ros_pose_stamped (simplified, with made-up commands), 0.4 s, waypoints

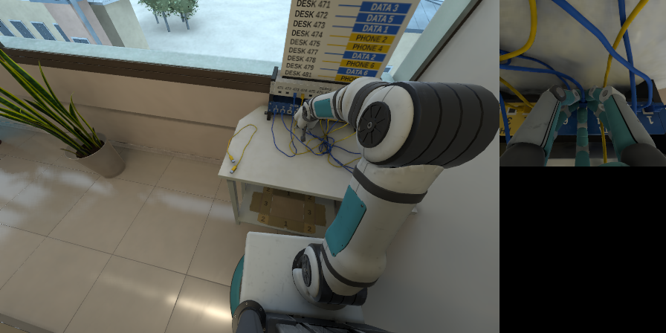R 705 -8 71, 64 -8 -76, 68 50 53, 17, tips 0 -13 145, 13 -3 145, 8 11 147, -15 18 146, -12 -4 146. Base. Camera 14 194 616, 58 5 -81, 9 -100 0
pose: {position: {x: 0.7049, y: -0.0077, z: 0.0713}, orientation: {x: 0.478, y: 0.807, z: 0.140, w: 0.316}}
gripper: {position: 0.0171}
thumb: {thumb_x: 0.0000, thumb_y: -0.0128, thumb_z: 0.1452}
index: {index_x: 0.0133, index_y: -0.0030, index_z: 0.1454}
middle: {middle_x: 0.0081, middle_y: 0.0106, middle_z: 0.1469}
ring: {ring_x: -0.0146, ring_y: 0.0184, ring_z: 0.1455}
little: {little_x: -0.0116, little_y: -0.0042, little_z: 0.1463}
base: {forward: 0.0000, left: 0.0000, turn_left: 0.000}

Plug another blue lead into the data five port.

pose: {position: {x: 0.7150, y: -0.0109, z: 0.0730}, orientation: {x: 0.472, y: 0.806, z: 0.145, w: 0.327}}
gripper: {position: 0.0018}
thumb: {thumb_x: 0.0000, thumb_y: -0.0036, thumb_z: 0.1402}
index: {index_x: -0.0009, index_y: 0.0000, index_z: 0.1372}
middle: {middle_x: -0.0030, middle_y: -0.0037, middle_z: 0.1366}
ring: {ring_x: -0.0057, ring_y: 0.0084, ring_z: 0.1393}
little: {little_x: 0.0036, little_y: 0.0008, little_z: 0.1362}
